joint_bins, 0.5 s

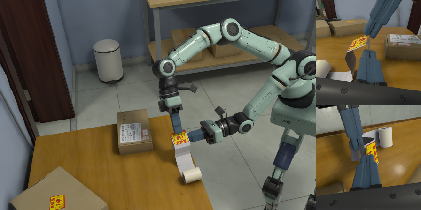R joints 49 33 36 63 -4 68 15, 456 -402 126, 29 41 -86, 58 64 50, 0. L joints -67 80 -32 76 -162 46 -9, 437 -378 80, 76 -64 -5, -64 -74 -19, 0. Torso joints 277. Camera 1183 48 875, -65 -47 -60, -55 83 -6

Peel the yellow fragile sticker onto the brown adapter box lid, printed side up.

144 122 137 146 143 112 113 0 126 128 127 131 130 136 126 0 128
